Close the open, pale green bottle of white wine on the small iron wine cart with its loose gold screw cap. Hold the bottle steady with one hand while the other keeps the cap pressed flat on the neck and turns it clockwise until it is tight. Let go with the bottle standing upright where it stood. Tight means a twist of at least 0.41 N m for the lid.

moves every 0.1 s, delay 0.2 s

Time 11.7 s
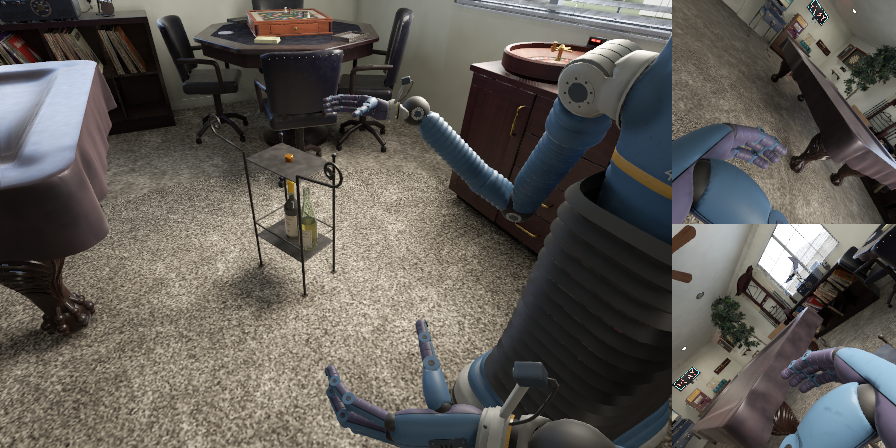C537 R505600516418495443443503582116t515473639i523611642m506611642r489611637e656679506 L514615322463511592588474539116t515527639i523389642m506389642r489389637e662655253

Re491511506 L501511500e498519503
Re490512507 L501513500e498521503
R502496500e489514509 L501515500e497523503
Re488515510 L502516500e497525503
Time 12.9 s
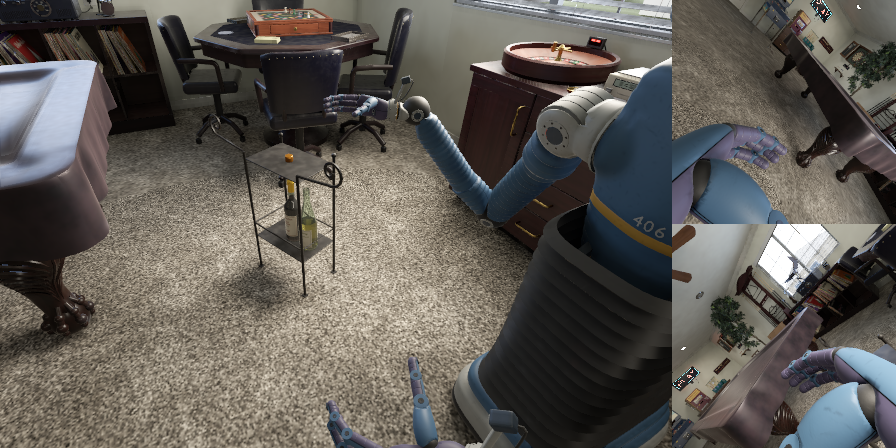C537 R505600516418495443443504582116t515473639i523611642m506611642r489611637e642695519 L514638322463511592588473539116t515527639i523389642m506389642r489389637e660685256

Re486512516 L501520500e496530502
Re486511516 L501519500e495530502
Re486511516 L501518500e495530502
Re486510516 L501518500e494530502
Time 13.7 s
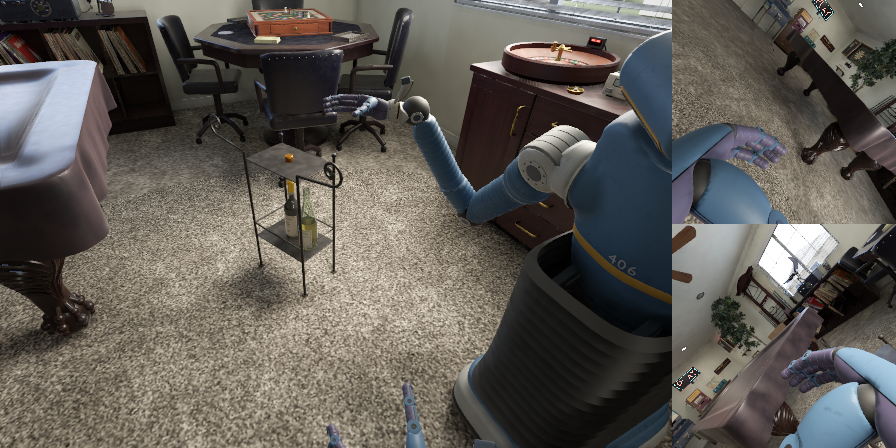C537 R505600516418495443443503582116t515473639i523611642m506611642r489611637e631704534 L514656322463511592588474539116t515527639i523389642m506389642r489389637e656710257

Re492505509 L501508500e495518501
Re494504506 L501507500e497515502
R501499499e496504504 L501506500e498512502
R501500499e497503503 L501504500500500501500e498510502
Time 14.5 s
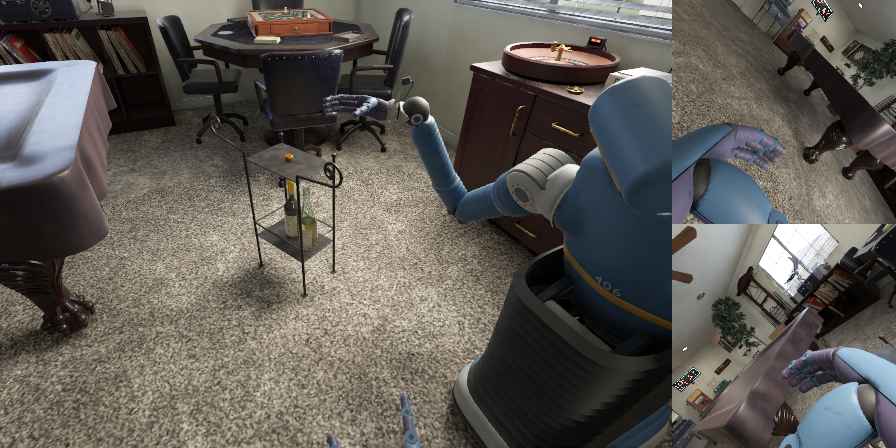C537 R505600516418494443443503582116t515473639i523611642m506611642r489611637e625707541 L514664322463511592588474539116t515527639i523389642m506389642r489389637e652724258

hold
hold
hold
Ri499500500m500492500r500498500
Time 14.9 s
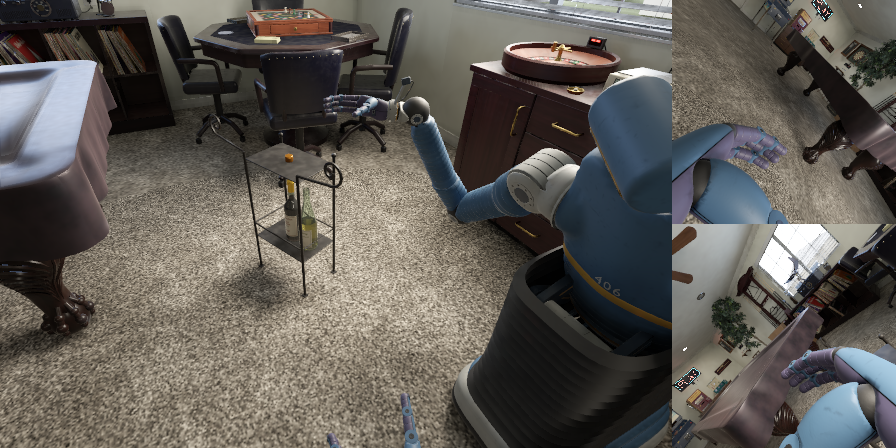C537 R505600516418494443443503582116t515473639i523611642m506611642r489611637e625707541 L514664322463511592589474539116t515527639i523389642m506389642r489389637e652724258

Ri496500500m499462493r499475500
R501498500i494500500m499435470r500439483
Ri493500500m500437445r501428452
Rm501463449r502450438
Ri498500500m501488474r502481452
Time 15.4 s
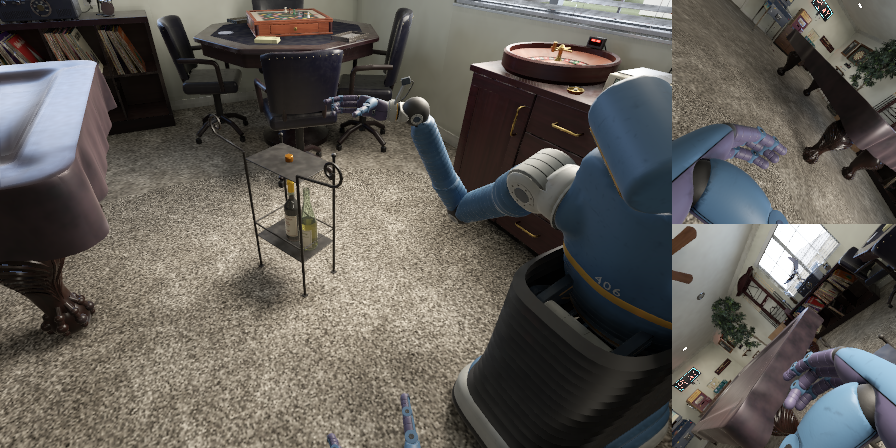C537 R505600516418494443443503582096t515473639i518611642m505557624r489565630e625707541 L514664322463511592589474539116t515527639i523389642m506389642r489389637e652724258

Rm501498491
Rm500500496
R501500501500501499500t500502501i500498500
R498506507501504498500t500505502i500495500m500500498
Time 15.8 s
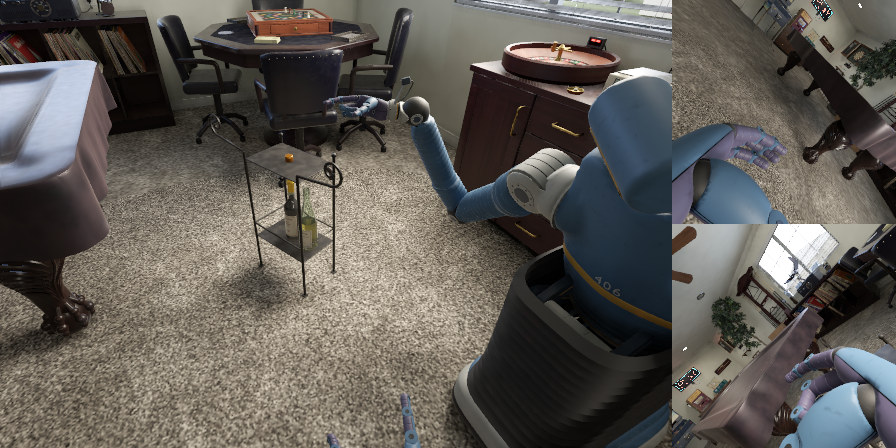C537 R505600516418494443443503582085t515473639i515611642m506534584r491532572e625707541 L514664322463511592589474539116t515527639i523389642m506389642r489389637e652724258

R494513513502509497500t500508502i500492500
R491520519502513495500t500510502i500490500
R489524523503515494500t500510501i500489500
R488526525503516493500t500508503i500489500
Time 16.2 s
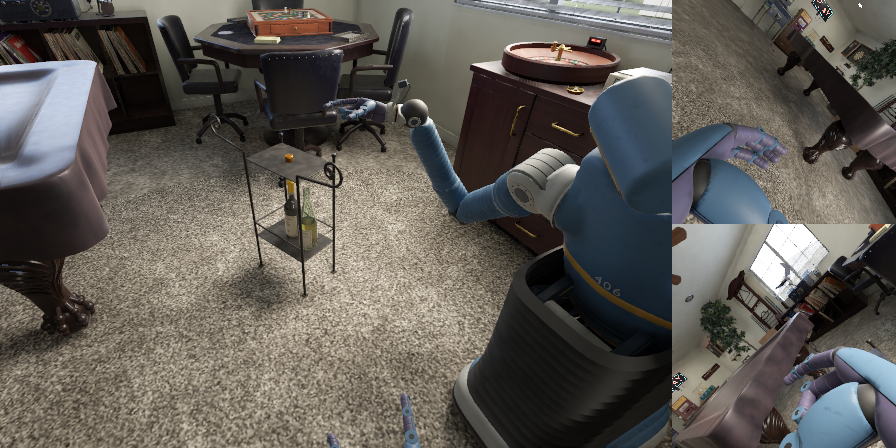C537 R503605521413498450450504587075t515480641i515604642m506534581r491531571e626708541 L514664322463511592589474539116t515527639i523389642m506389642r489389637e652724258

R488526526503517493500t500510500i500489500e502502499
R488526526503517493500i500490500e501501499
R487526525504517493500t500507499i500490500e498501499
R487525525503517493500t500506500i500489500e495501499
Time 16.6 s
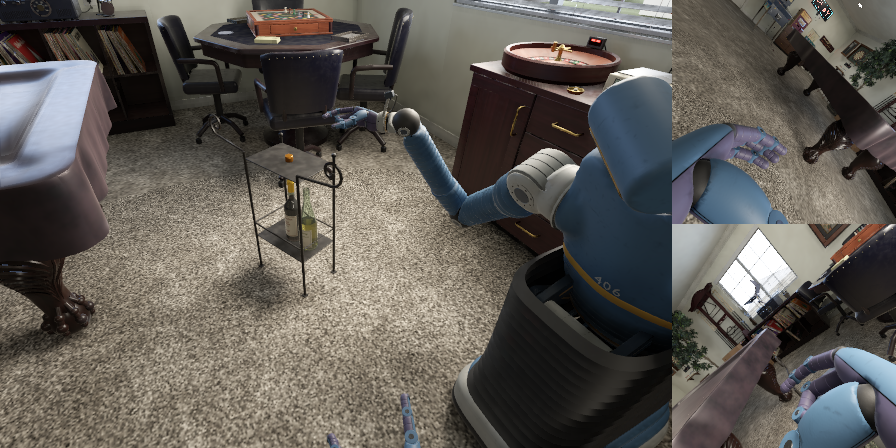C537 R497617533405509472472504596055t515492643i515590642m506534581r491531571e627710539 L514664322463511592589474539116t515527639i523389642m506389642r489389637e652724258

R487526525503517493500i500495500e494500499
R486526525503517493500t500508499i500495500e492500500
R486526525503517493500t500506500e490499501
R486527525503517493500e489498502
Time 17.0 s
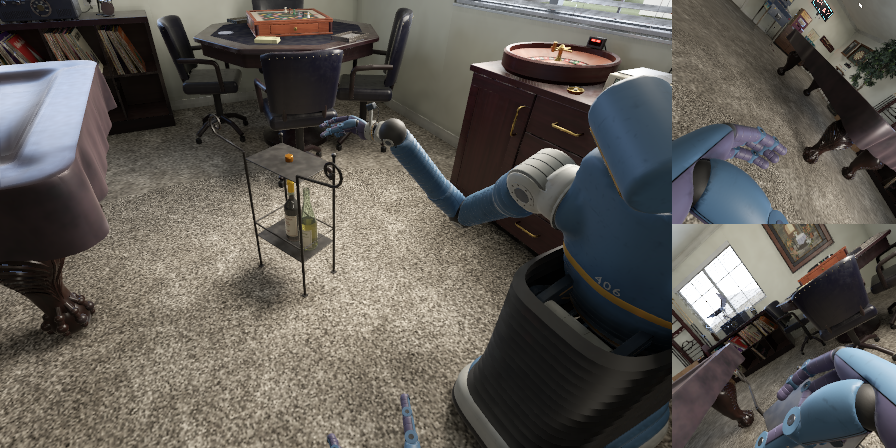C537 R491629545402520496496501600043t515499643i515579642m506534581r491531571e626710539 L514664322463511592589474539116t515527639i523389642m506389642r489389637e652724258

R486525525503517493500t500505501e487496503
R486525525503516493500t499503501i500495499m500500498r500500498e486495503
R485526525503516493500t499502500i499500500m500499500r500500499e484494504
R483528526504517493500i500501500e482493504
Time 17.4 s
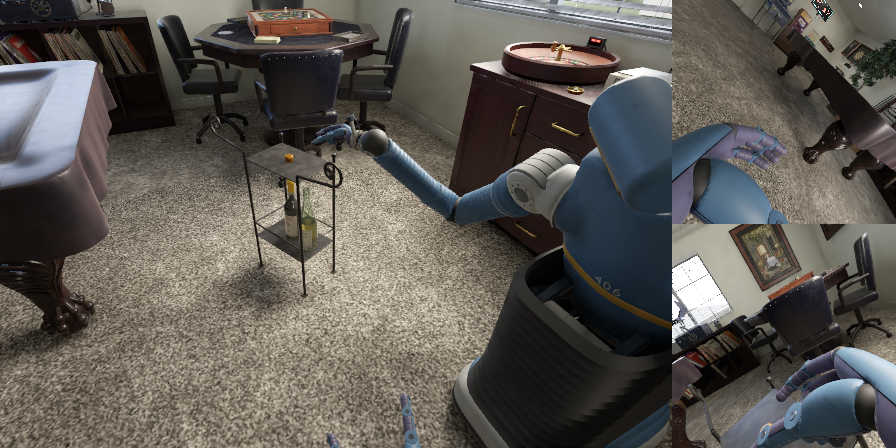C537 R486641556406528518517497598037t516504643i515577642m506535581r491531571e622709539 L514664322463511592589474539116t515527639i523389642m506389642r489389637e652724258

R481528526503516493500m500499501r500500501e480492504
R476527525502512495500e479493503
R472524523501507497500e480494502
R474520518e484496501
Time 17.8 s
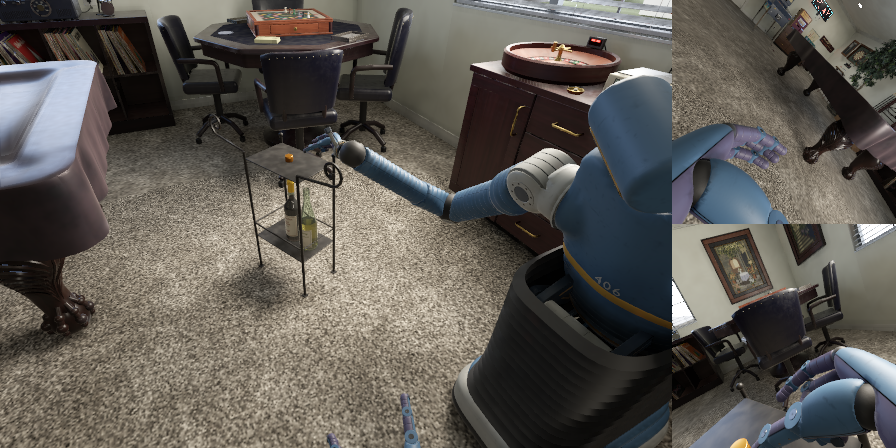C537 R477655570417536542541489591036t515505643i515577642m506535580r491531570e615706541 L514664322463511592589474539116t515527639i523389642m506389642r489389637e652724258

R480512512500501500500e488497500
R490506506
hold
hold
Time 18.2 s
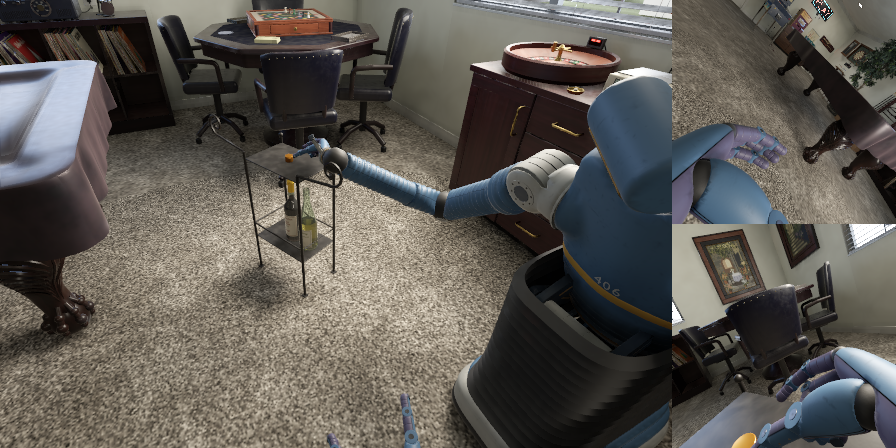C537 R467664577420538546545487588036t515505644i515577642m506535580r491531571e608704542 L514664322463511592589474539116t515527639i523389642m506389642r489389637e652724258

hold
hold
hold
R501497500
R501495499
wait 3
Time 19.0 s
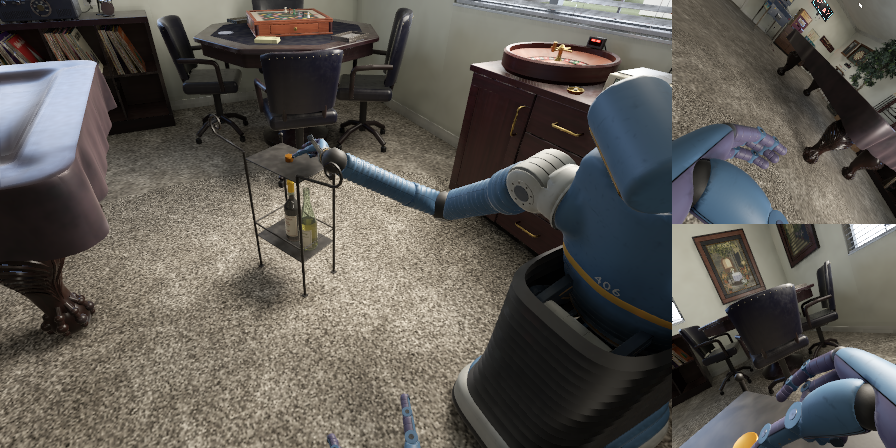C537 R467663578420538546545488589036t515505644i515577642m506535580r491531571e607704542 L514664322463511592589474539116t515527639i523389642m506389642r489389637e652724258

R494503497501500500500t500503500i500498500
R486508495t500501500i500499500
R482513500t499504501i500496500m500500498r500500498e489498499
R483514506t499501500i500499500m500499500r501500500
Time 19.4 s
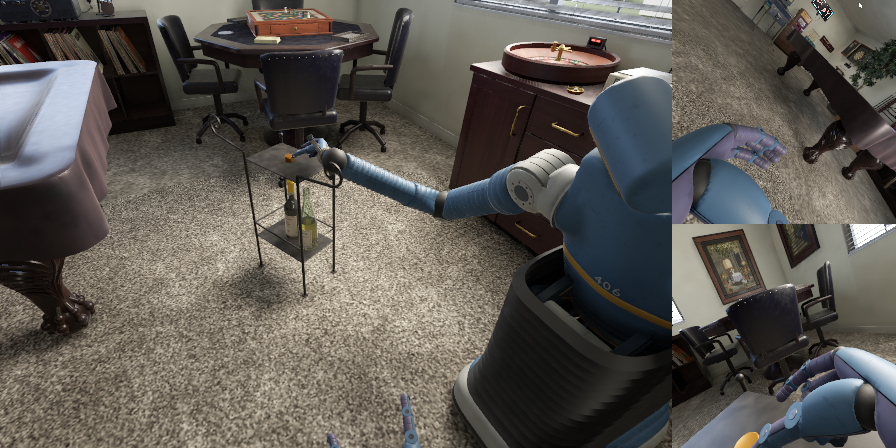C537 R466664577420538546545487589035t515506644i515577642m506535580r491531571e607704542 L514664322463511592589474539116t515527639i523389642m506389642r489389637e652724258

R487512507r500500501
R491509505t500504500i500497499m501499498r500500499
R496503502t500501500i500499500m501500500r499500500
R499500501t500501500i500499500
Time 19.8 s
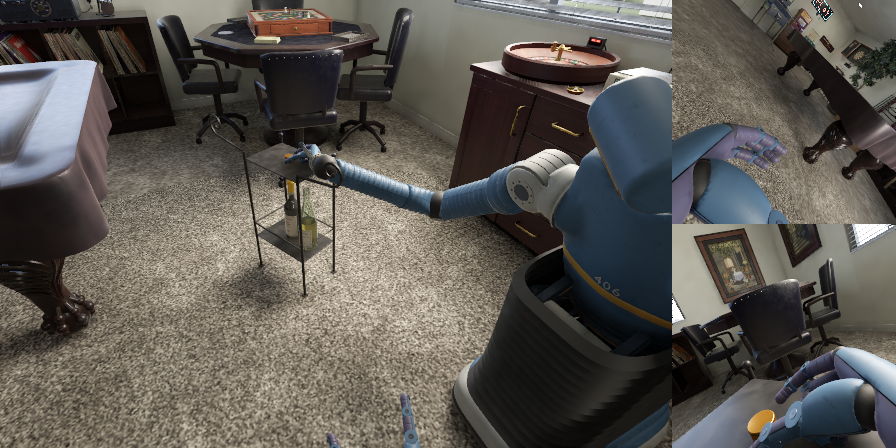C537 R459670579420537546545487588032t515507644i515574642m506535580r492531570e603704541 L514664322463511592589474539116t515527639i523389642m506389642r489389637e652724258

Rt499504501i500497500m500499498r500500498
Rm500499496r501501497
Rm500500496r501500496
Rt499503500i500498500m500500496r500501496
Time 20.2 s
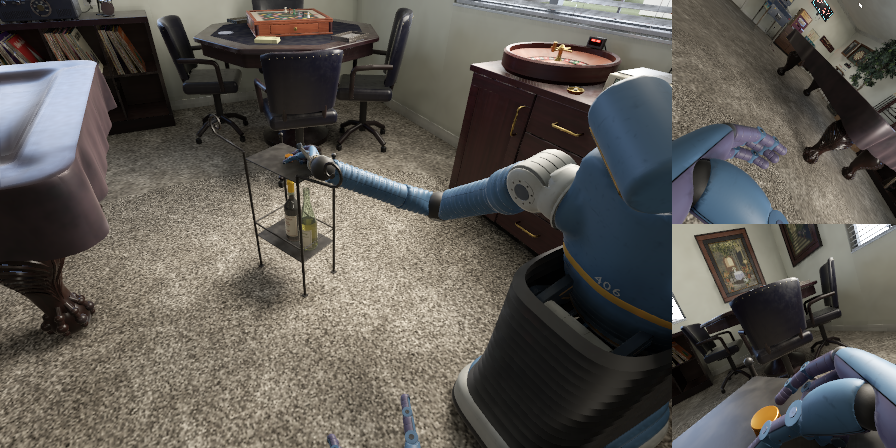C537 R458671579420538546545486588029t516510644i515571642m507535579r491532569e602703541 L514664322463511592589474539116t515527639i523389642m506389642r489389637e652724258

R501500499t499503500i500498500m500500496
Ri500498500r500501497
Rt499503500i500498500m500499497
Rt499503500i500498500
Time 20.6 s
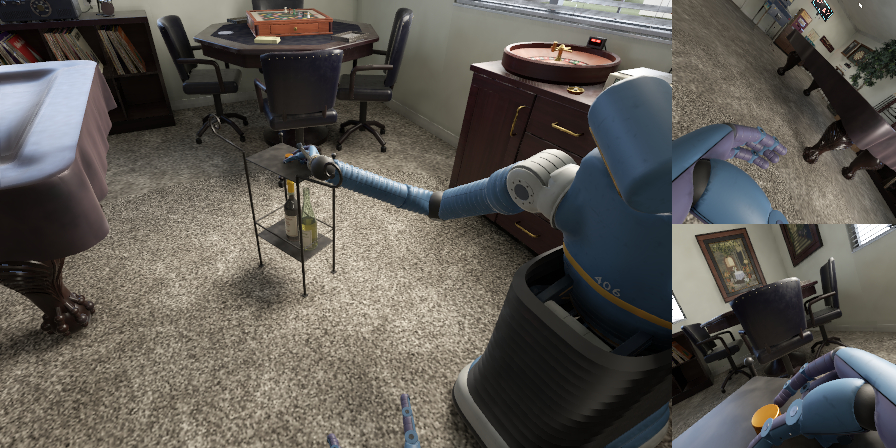C537 R458671579420538546545486588024t516513645i515568642m506536576r491533565e602703541 L514664322463511592589474539116t515527639i523389642m506389642r489389637e652724258

Ri500498500m501499497
Rt499503500i500498500
Rt499505500i500496499m501499499
Rt499511501i501491498m500499497r500500499
Rt499513501i501489497m500500496r500501497
hold
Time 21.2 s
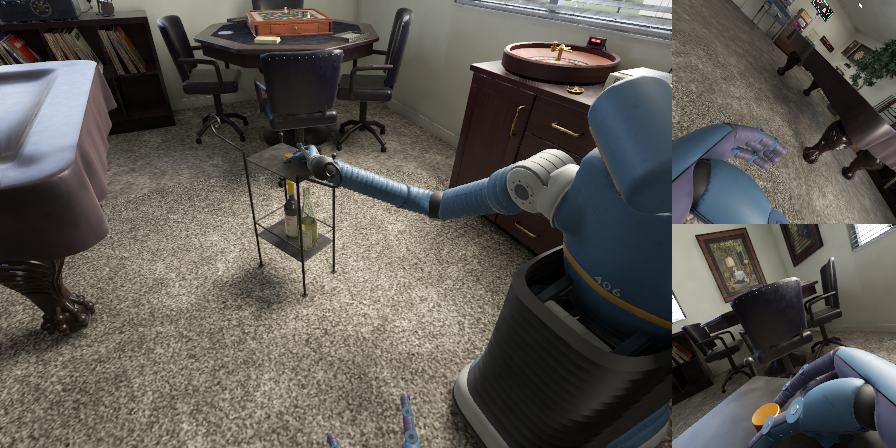C537 R458671579420538546544486588020t516516645i515565642m507536574r491533564e602703541 L514664322463511592589474539116t515527639i523389642m506389642r489389637e652724258

Rt500512500i501488497m500500496r500501497
Rr500501497
Rm501500496r500501497
Ri501488496r500501497
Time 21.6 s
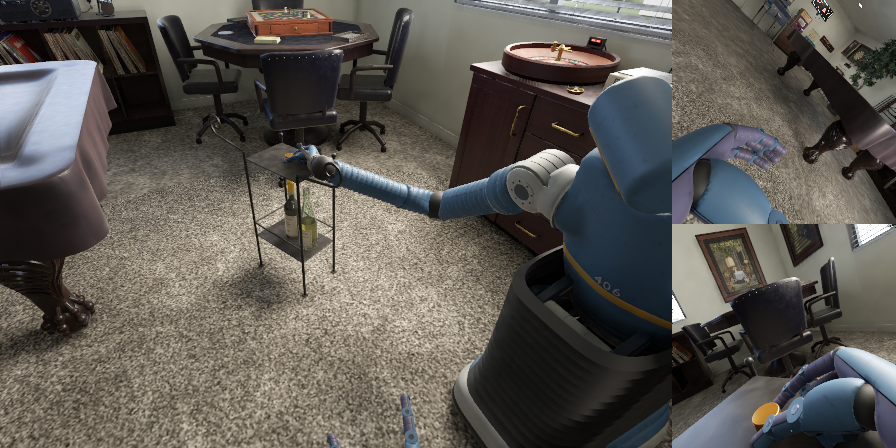C537 R458671579420538546544486588017t516519645i515564642m506536572r491534562e602703541 L514664322463511592589474539116t515527639i523389642m506389642r489389637e652724258

R503493498m501501496
R506482495e498496503
R511474490t499509500i501490497e501496504
R518474485500498501500t499505500i501495499e507499502 L501498499
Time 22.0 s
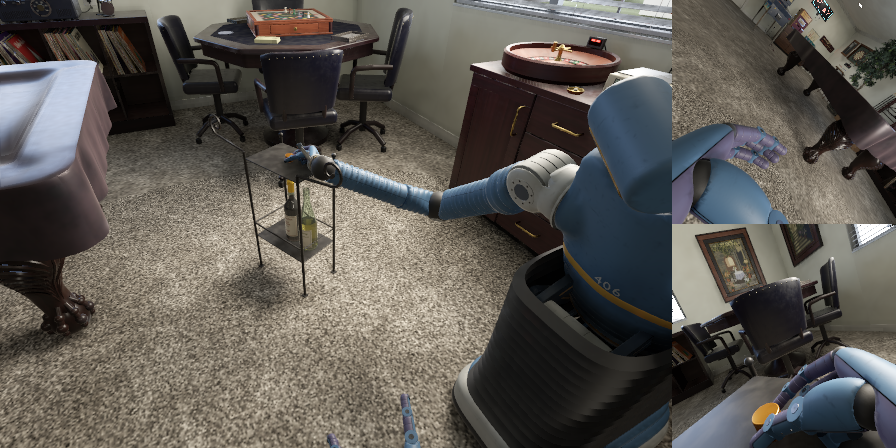C537 R458671579420538546545486589017t516519645i515564642m507537570r490536558e602703541 L514664322463511592589474539116t515527639i523389642m506389642r489389637e652724258

R526481479500496500500t499503500i501496499m500499498r501499501e517506499
R533490473500495500500i500496499m500499499e527511497
R538496469500494500500t499505500i500495498m500499500r500499502e533514494
R540497467500493501500t499507500i500494498m500499499r500500501e536515493
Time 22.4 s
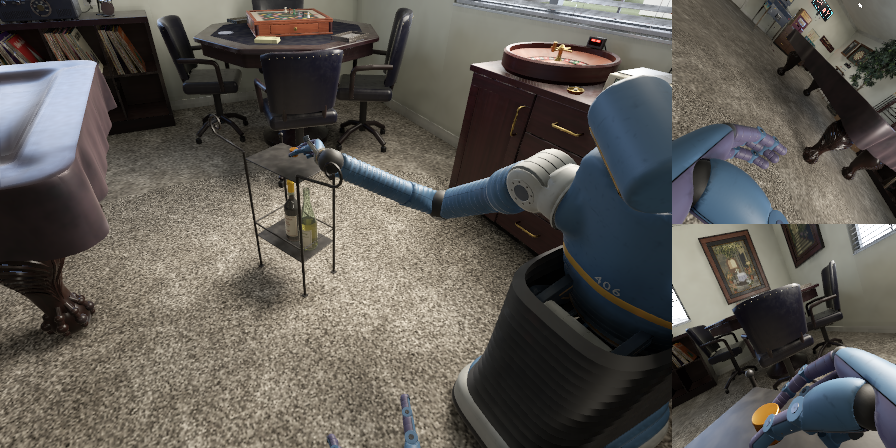C537 R465662573418537544542487590018t516518645i516564642m507538568r491536558e606703542 L514664322463511592589474539116t515527639i523389642m506389642r489389637e652724258

R540498466500493501500t499509501i501492498r500501500e537514492
R540501467500493500500t499510501i501491498m500500498r500501499e538513491
R536508470500494500500t499511501i501490497e539513489
R528522477499495500500t500512500i501488496m501500498r500500499e539514486
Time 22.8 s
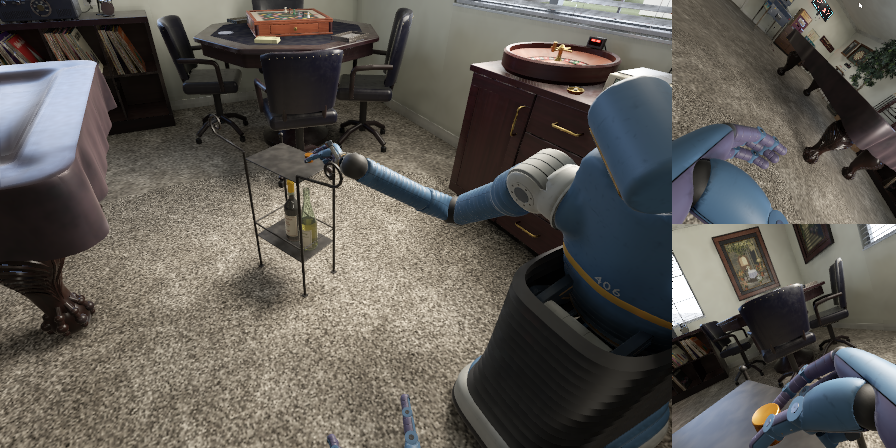C537 R481662559414537536534487593018t516518645i515564642m506537569r491535559e621709539 L514664322463511592588474539116t515527639i523389642m506389642r489389637e652724258

R518533485499496500500e535514484
R509538493t500510500i501489497m500500498e529513484
R503541497t499506500i500494498e522511485
R500541500t499504500i501495499m500499499e518510486
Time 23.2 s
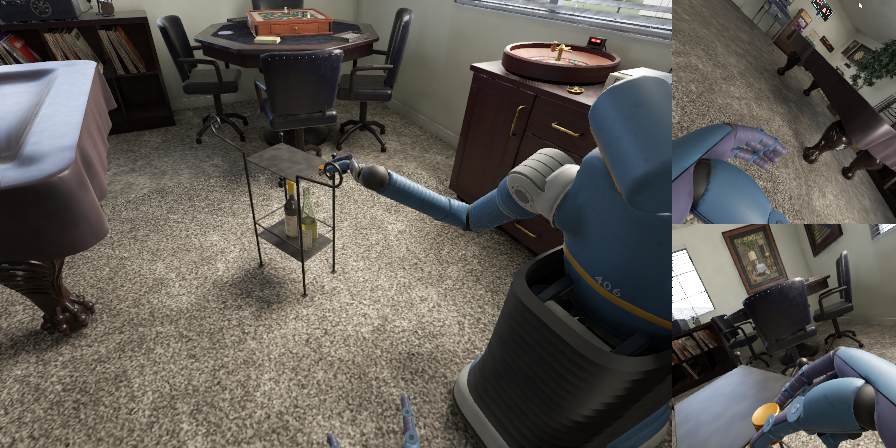C537 R492670548412538529526488596017t516519645i515564642m507538568r491536558e637715533 L514664322463511592589474539116t515527639i523389642m506389642r489389637e652724258

R495538505t499505500m501499500r500499501e511508489
R489530511i501495499r500499502e501506494
R483518516m500499501e491502500
R479509519e484498505
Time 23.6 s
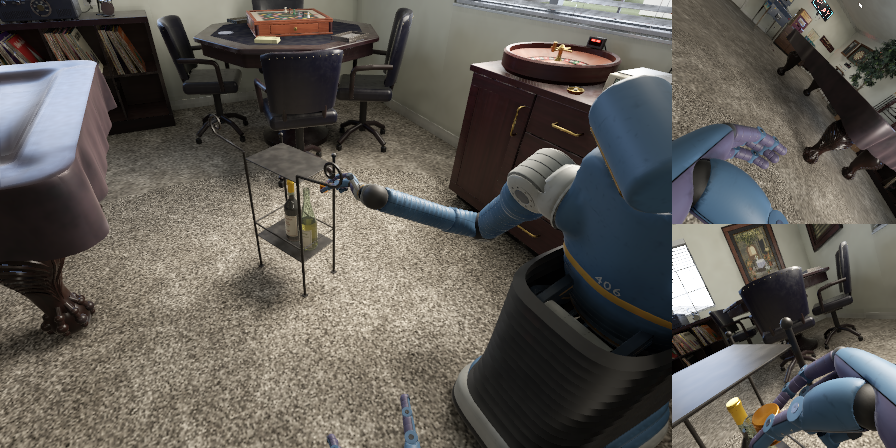C537 R493686548412537529526488596019t516517645i515564642m506537568r491536558e644719528 L514664322463511592589474539116t515527639i523389642m506389642r489389637e652724258

R477501521e480495507
R477498521e478495508
R478497520e479495508
R480498518e481495507
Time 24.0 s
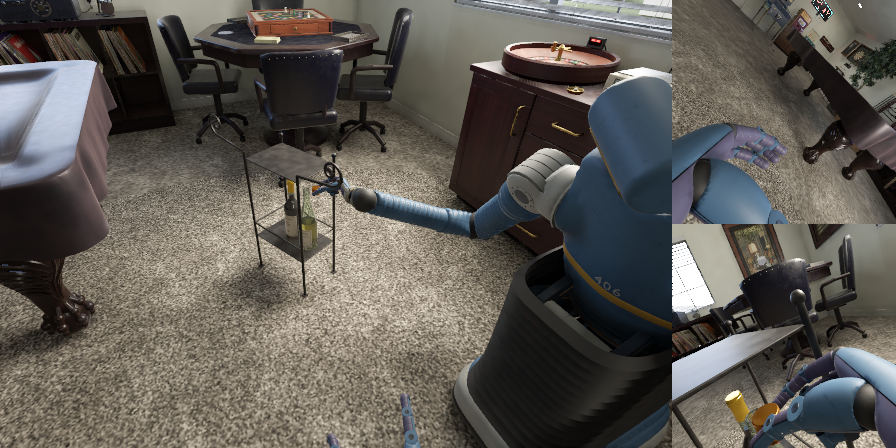C537 R483694556412537529526488596018t516517645i515564642m506537569r491535560e639718529 L514664322463511592589474539116t515527639i523389642m506389642r489389637e652724258

R486497513e486496505
R494497506
L501499500
hold
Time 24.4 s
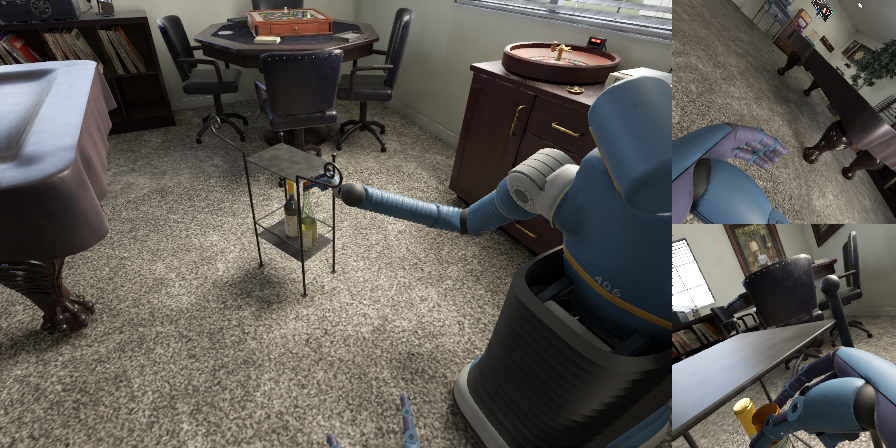C537 R475694564412537528526488596018t516517645i515564642m506537569r491535560e632716532 L514664322463511592589474539116t515527639i523389642m506389642r489389637e652724258

hold
R500499499
hold
R501501499
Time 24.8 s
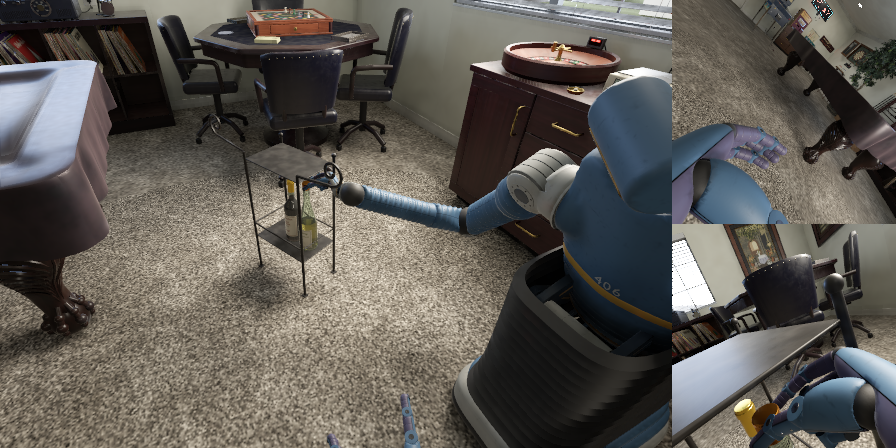C537 R474694564412538529526488596018t516517645i515564642m506537569r491535560e631716532 L514664322463511592589474539116t515527639i523389642m506389642r489389637e652724258

R502502499
R501501499
R499499499
R499499500
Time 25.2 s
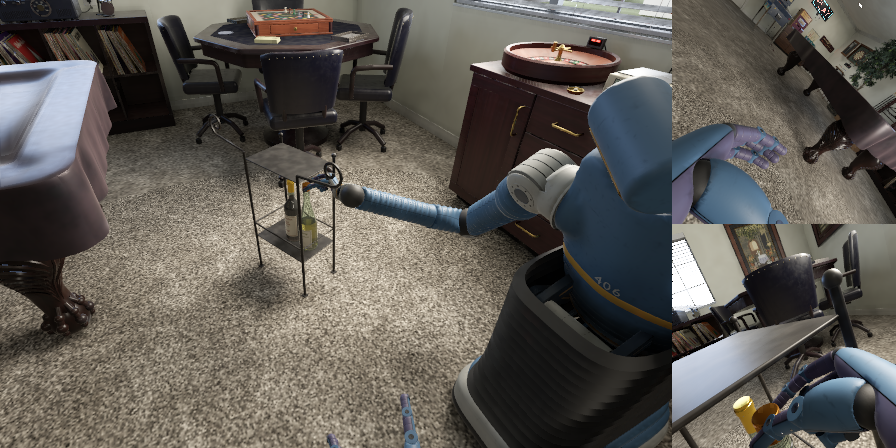C537 R474695564412538529526488596018t516517645i515564642m506537569r491535560e631717532 L514664322463511592589474539116t515527639i523389642m506389642r489389637e652724258

R500499501
R501498501
R502498501
R502500500
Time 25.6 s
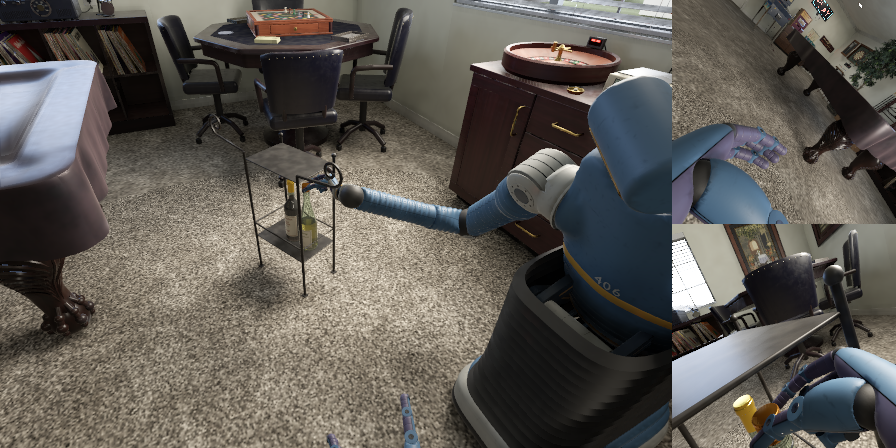C537 R474696564412538529526488596018t516518645i515564642m506537569r491535560e631717531 L514664322463511592589474539116t515527639i523389642m506389642r489389637e652724258

R501501499
R500500499
hold
hold
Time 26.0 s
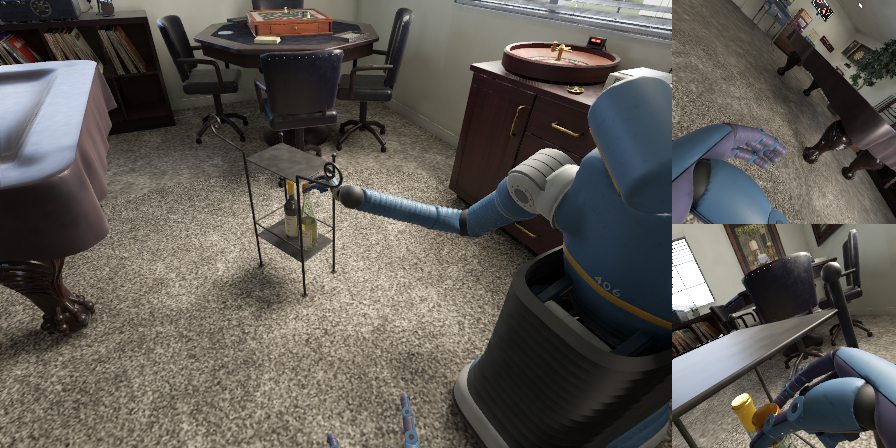C537 R474697564412538529526488596018t516517645i515564642m506537569r491535560e632717531 L514664322463511592589474539116t515527639i523389642m506389642r489389637e652724258

R501501499e501500500
R501505499e502501499
R501507500e502502497
R501506500t500504501i500495499e501502497
Rt500501500i500498499
